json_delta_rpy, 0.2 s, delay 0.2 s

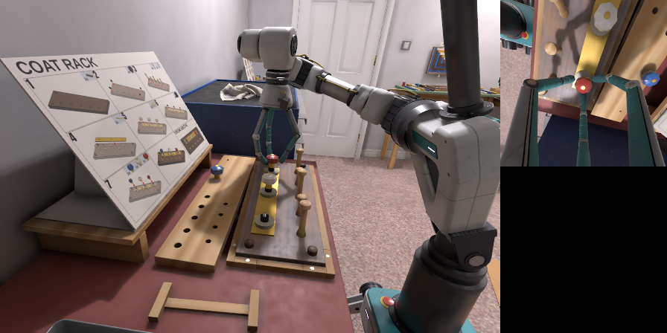R 507 -85 71, 0 0 -100, 97 -23 0, 42, tips 0 -27 200, 23 14 200, -24 13 200. Base. Camera 485 605 362, 11 -90 -42, -99 -13 3

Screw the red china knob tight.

{"arm": {"position": {"x": 0.5, "y": 0.3, "z": 0.1}, "rotation": {"roll": 0.0, "pitch": 0.0, "yaw": 6.9}, "grip": 0.17, "thumb": {"thumb_x": 0.0, "thumb_y": 3.8, "thumb_z": 0.0}, "index": {"index_x": -3.5, "index_y": -2.6, "index_z": 0.0}, "middle": {"middle_x": 3.8, "middle_y": -2.2, "middle_z": 0.0}}}
